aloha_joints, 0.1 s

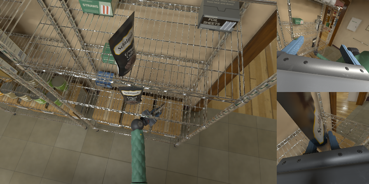R joints -6 14 34 89 -46 -57 -107, 479 -865 141, 6 -92 -39, -100 -6 0, 32. L joints 66 32 -15 122 -63 66 -4, 554 95 1043, -8 -99 -7, -100 8 2, 110. Torso joints 782. Camera 235 -543 1382, 34 -22 -92, -57 -82 -2
[1.153, 0.565, -0.262, 2.124, -1.095, 1.160, -0.063, 1.00, -0.102, 0.245, 0.587, 1.547, -0.806, -1.003, -1.875, 0.29, 0.782]

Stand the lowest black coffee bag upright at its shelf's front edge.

[1.154, 0.565, -0.262, 2.124, -1.095, 1.159, -0.063, 1.00, -0.123, 0.204, 0.538, 1.606, -0.823, -0.977, -1.894, 0.25, 0.782]
